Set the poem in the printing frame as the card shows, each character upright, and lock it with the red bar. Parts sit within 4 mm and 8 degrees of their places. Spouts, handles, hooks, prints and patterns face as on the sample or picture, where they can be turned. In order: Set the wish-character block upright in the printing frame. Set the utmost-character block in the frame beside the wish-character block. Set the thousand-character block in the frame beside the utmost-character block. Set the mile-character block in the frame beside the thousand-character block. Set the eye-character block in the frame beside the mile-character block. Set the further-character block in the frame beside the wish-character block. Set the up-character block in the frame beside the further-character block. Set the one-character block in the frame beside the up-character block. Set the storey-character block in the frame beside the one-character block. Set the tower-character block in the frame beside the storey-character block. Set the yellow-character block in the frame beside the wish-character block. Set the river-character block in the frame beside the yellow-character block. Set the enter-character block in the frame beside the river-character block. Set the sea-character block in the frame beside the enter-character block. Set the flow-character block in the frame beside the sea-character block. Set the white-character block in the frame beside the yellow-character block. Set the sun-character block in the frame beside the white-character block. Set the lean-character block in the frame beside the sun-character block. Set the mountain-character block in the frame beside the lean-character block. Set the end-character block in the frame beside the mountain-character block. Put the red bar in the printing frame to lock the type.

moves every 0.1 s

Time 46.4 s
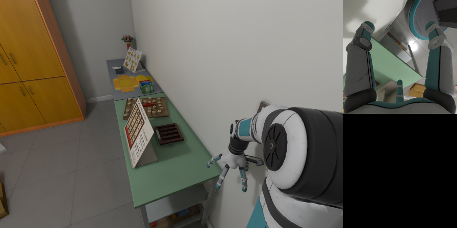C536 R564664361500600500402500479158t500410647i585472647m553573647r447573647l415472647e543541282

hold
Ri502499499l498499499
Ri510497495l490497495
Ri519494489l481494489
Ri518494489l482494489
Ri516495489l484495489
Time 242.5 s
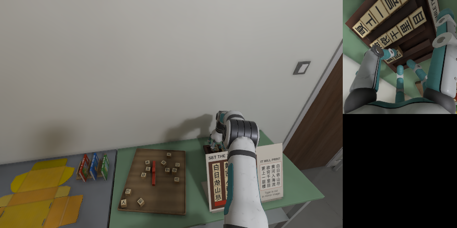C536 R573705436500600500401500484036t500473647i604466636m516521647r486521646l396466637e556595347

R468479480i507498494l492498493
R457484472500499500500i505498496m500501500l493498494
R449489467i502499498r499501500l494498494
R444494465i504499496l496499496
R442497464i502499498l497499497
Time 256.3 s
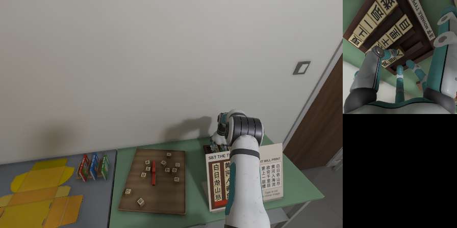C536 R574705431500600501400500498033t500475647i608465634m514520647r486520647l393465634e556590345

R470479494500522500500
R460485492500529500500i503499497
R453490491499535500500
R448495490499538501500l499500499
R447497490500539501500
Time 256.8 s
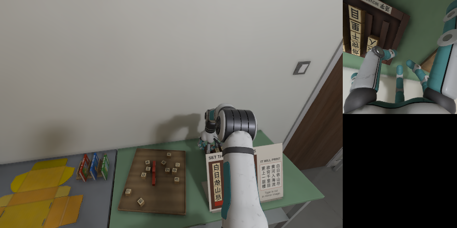C536 R553698428500600500414500550033t500475647i612463629m514520647r485519647l388464630e546581342

R447499489500540501500
R446499490500540501500
R446499489500540501500
R447499490500540500500
R447499490500541500500
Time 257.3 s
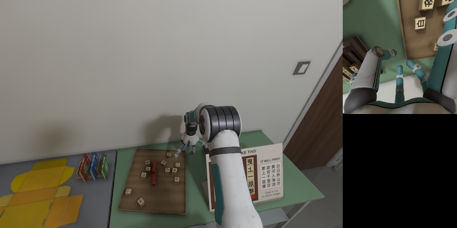C536 R524698423501600500470500595033t500475647i612463629m514520647r485519647l387464629e532577339

R447499490500541501500
R447499490500540501500
R448499490500540501500
R447499490500540501500
R447499490500540501500
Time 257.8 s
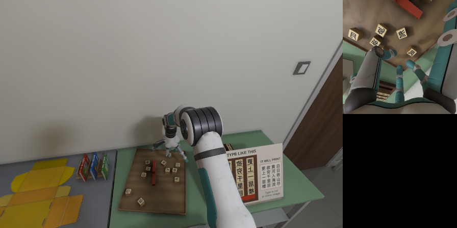C536 R496698418501600500542500591033t500475647i612463629m514520647r485519647l387464629e519577337

R448500490500540501500
R449502489500539501500
R452506490500537501500
R458510492500533501500
R468514494500526501500
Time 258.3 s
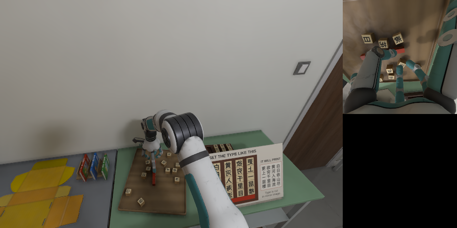C536 R471700413501600500588500548033t500475647i612463629m514520647r485519647l387464629e507583336

R477516495500518501500
R487515497500511500500
R494512498501505500500
R499507499
R501503499500500501500
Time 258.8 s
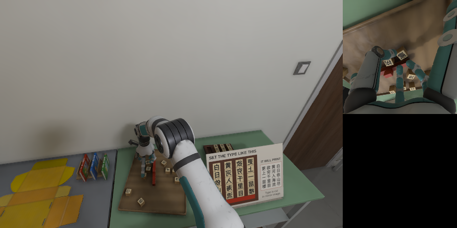C536 R462708411501600500597499525033t500475647i612463629m514520647r485519647l387464629e502588337

hold
hold
hold
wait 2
R503499499
hold
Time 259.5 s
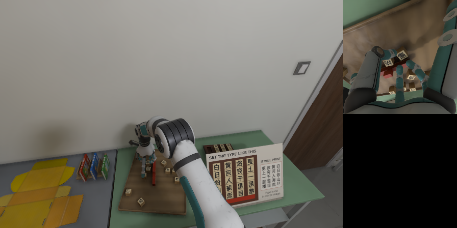C536 R462709411500600500597500525033t500475647i612463629m514520647r485519647l387464629e503588337

hold
hold
R501500501
R501501503
R501502504
R501503504500501500500
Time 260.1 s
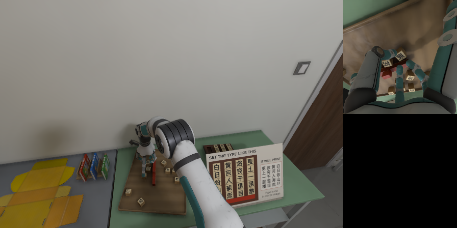C536 R462710413500600500597500525033t500475647i612463629m514520647r485519647l387464629e503590338

R501504503
R501505501
R501506500
R501506500
R501505499
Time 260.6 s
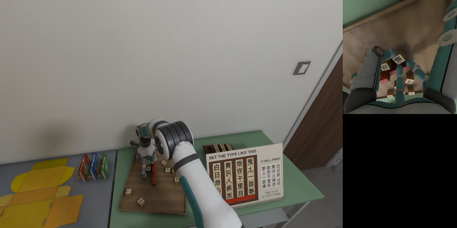C536 R462713414500600500597500524033t500475647i612463629m514520647r485519647l387464629e502593339

R501504499
R501503498
R502502498t500503500m499498500r501499500
Rt500502499m500499500
R502499498t500502499i499501501m499499499l501500501
